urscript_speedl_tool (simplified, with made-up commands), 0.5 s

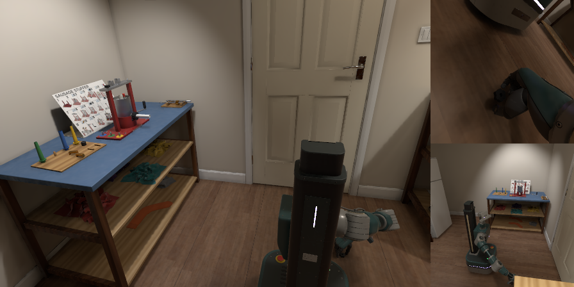R 684 1334 1126, 0 100 0, -95 0 -30, 29, tips 15 16 125, 15 77 125, 6 44 74, -10 40 66, -21 39 60. Base. Camera 1349, -3 43 90, 100 7 0

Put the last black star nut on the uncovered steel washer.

speedl(in_tool([0.000, 0.000, 0.000, 0.00, 0.00, 0.00]), a=5)
rq_move(213)
set_thumb([0.000, 0.012, 0.000])
set_index([0.000, -0.014, 0.000])
set_middle([0.000, 0.000, 0.000])
set_ring([0.000, 0.000, 0.000])
set_little([0.000, 0.000, 0.000])
set_base([0.000, 0.000, 0.000])
